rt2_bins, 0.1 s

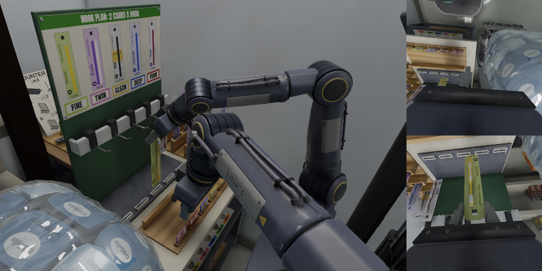R 546 20 298, 63 0 -78, 0 100 0, 45. L 314 191 282, 21 0 -98, 0 100 0, 17. Base. Camera 124 518 721, 39 -75 -54, -86 -50 8

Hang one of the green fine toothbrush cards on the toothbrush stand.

0 131 146 126 128 128 128 166 128 128 128 128 128 128 216 128 128 128
